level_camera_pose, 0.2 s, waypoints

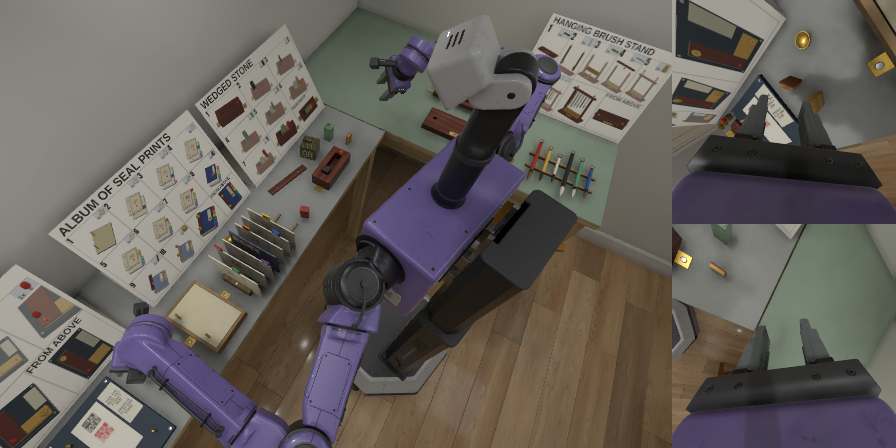R 189 777 927, -26 88 39, -17 -44 88, 44. L -393 862 111, -44 89 -10, 89 45 6, 44. Base. Camera 949, 4 87 49, 100 -5 0
R547694482474588539483456588044 L402716278456589490589545506044 B500500500

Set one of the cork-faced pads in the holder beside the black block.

L402716278457590490590544506044
